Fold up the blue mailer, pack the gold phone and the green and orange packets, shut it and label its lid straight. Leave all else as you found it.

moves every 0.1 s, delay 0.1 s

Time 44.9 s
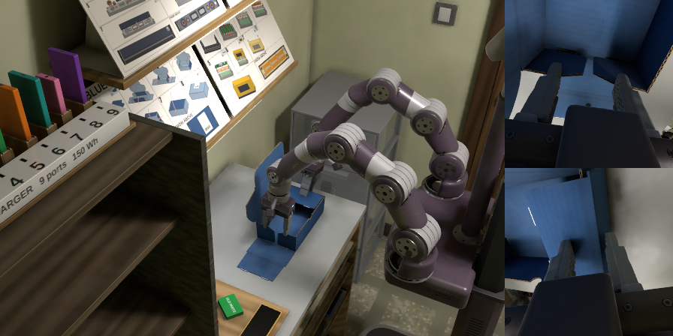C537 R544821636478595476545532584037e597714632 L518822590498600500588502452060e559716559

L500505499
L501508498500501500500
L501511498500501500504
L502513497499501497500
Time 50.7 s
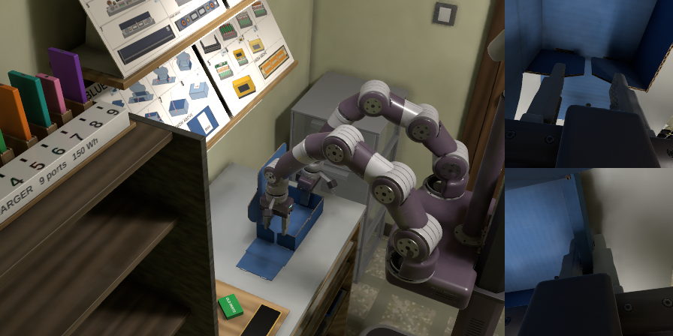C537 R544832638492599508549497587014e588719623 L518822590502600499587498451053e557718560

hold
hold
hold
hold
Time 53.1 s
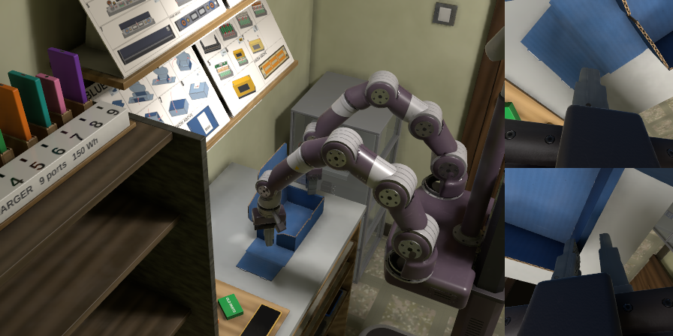C537 R549819638501600501490499600025e595711624 L510819569501600500596499526000e556713548

R476492468501533502500 L477517472499457500500
R475515468500538502500 L478521475499462500500
R480536476500536503500 L481524480500468501500
R490545489500522503500 L489528490500481501500
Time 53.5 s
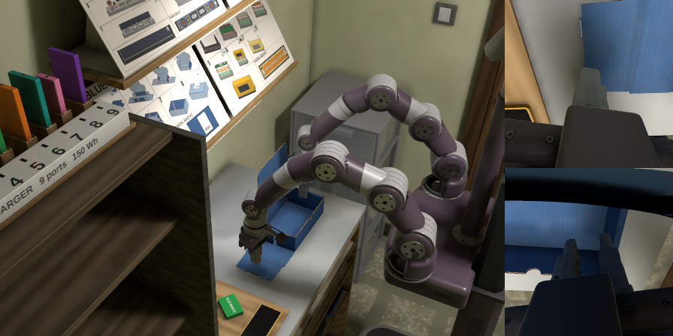C537 R540818628499600503531498595025e591713618 L500827557501600500562499578000e547720542

R498545497500508502500 L497529497
R503537500 L501522500
R504527500 L501514501
R504514500 L502506500
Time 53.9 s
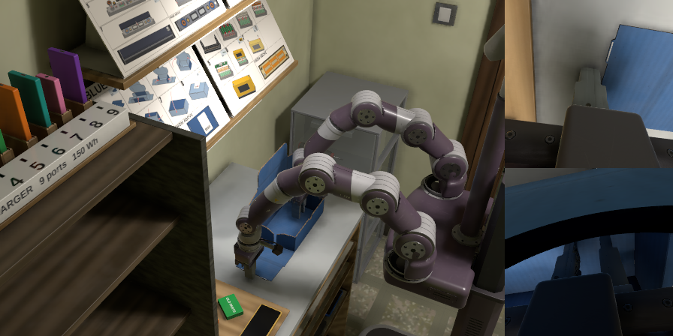C537 R537836625498600503549498587025e583725617 L497838554501600500548499588000e542728542

R503512500
hold
hold
L504504505
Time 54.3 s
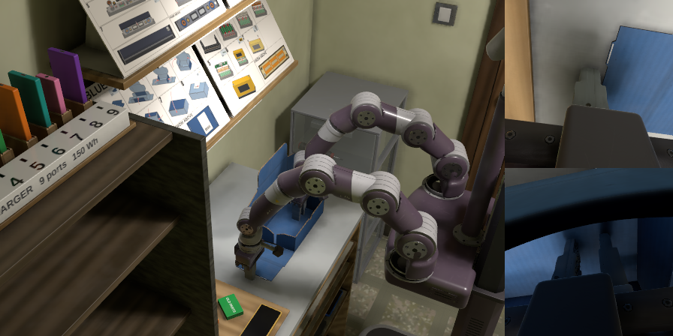C537 R537837625497600503549499587025e583726617 L497839554500600500548500587000e541729542

L506503508
L506503508
L503502505
L503501504503500498500
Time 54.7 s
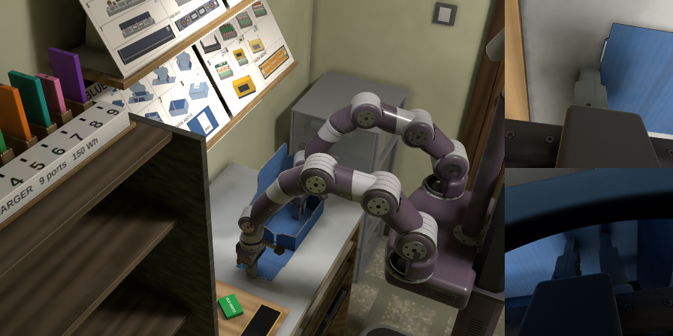C537 R537837625497600503549499587025e583726617 L498839556500600500549500587000e542728543

L503499504506500496500
L503497504509500494500
L503494505511500493500
L504492505512500493500
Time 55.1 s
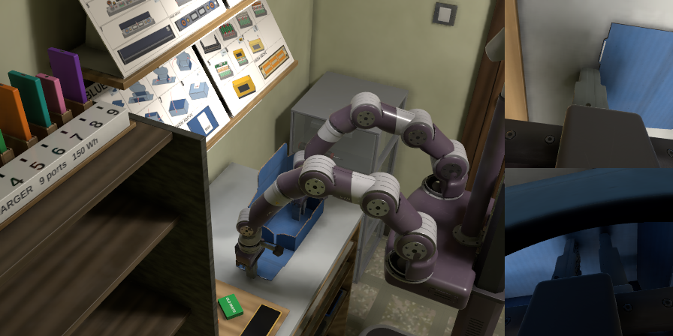C537 R537837625497600503549499587025e583726617 L499838556504600507548492587000e541729541

L504491506513500493500
L505490507514499494500
L505488508515499496500
L506488510514499497500
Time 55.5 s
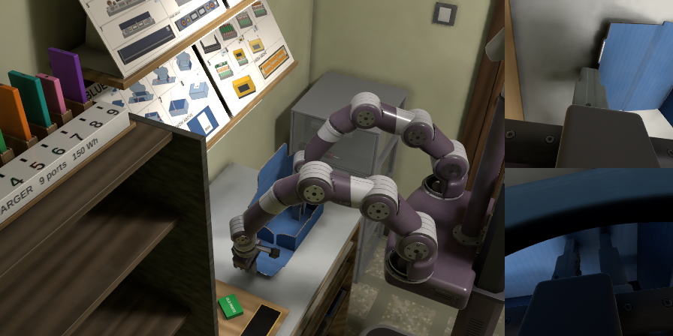C537 R537837625497600503549499587025e583726617 L499834557513596525546472584000e539729535

L507489512512498497500
L508491513509499497500
L508490514506500497500
L509482516502500499500
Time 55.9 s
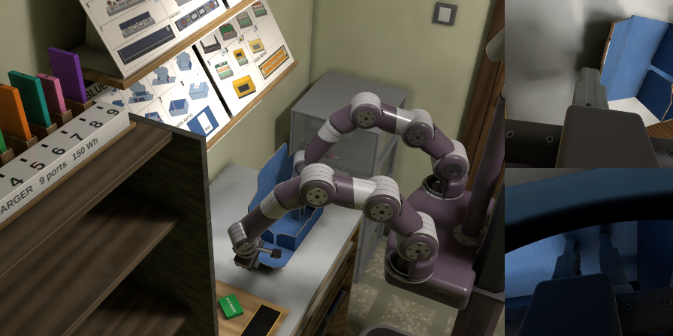C537 R537837625497600503549499587025e583726617 L501830560515590541543456579000e540728531

L511475519498500501500
L513475522493501502500
L514479524489502502500
L514483525491502500500
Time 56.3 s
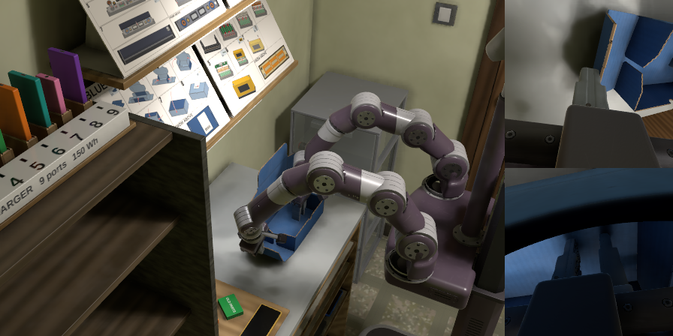C537 R537837625497600503549499587025e583726617 L505820568515591538544459580000e546720536

L514487526495502498500
L515490528496501499500
L515493529496500502500
L515497528494500504500
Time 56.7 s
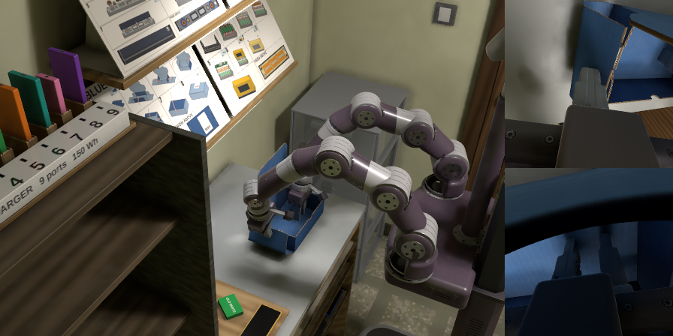C537 R537837625497600503549499587025e583726617 L511814578516595527546468583000e552715544

L514501526493500504500
L513505523493500503500
L510507518495500503525
L503507506500500503500
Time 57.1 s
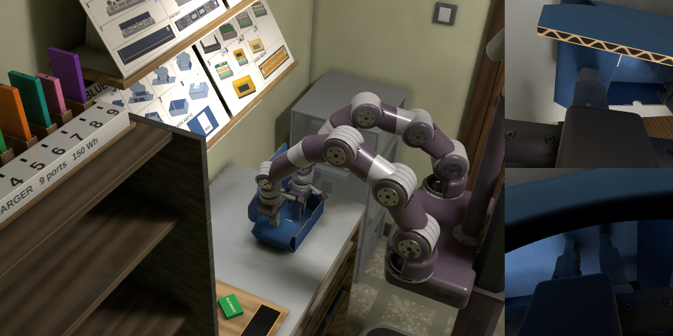C537 R537837625497600503549499587025e583726617 L517814590510598518547480586000e557713553

L496505494504499502540
L493505488505499501526
L493505488507499501531
L495508490510499499500
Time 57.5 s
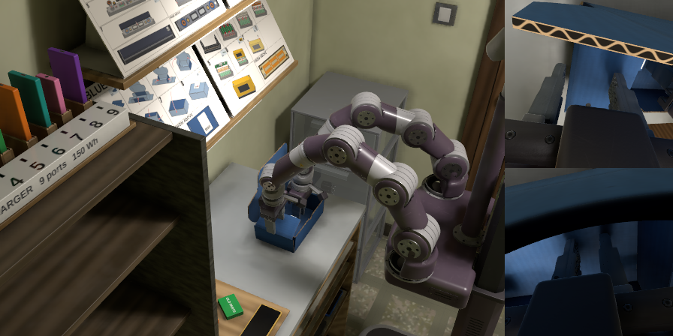C537 R537837625497600503549499587025e583726617 L517817589507598521547479586051e557713552

L496509492513499497500
L498509498515500494500
L501507504516500493489
L504504509511500495500
